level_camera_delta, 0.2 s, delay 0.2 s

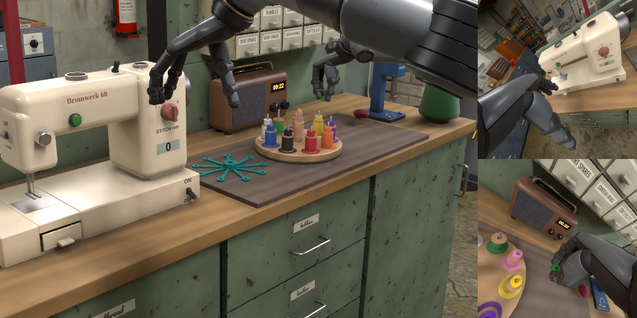R 236 409 1663, -1 100 2, -49 -2 87, 12, tips 17 32 123, 25 61 124, 6 61 124, -14 43 56. L -62 242 964, 0 100 0, 95 0 -31, 96, tips 17 13 122, 29 -106 123, 6 -107 125, -18 -107 121. Camera 538, 0 34 94, 100 -1 0

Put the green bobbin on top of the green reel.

R413497459501487500488t501507498i500496499m500496498r500500500 L500500500
